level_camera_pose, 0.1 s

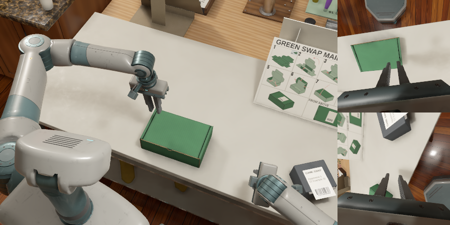R 286 1168 547, 4 84 54, -23 53 -82, 33. L -66 1126 817, 11 99 3, -92 9 38, 22. Base. Camera 1299, -1 82 58, 100 1 0
R571792387504584554477553418033 L483782454511599503408509538022 B500500500

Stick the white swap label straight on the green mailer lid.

R588792378500569572485572432030 L490782452508600502408507538022
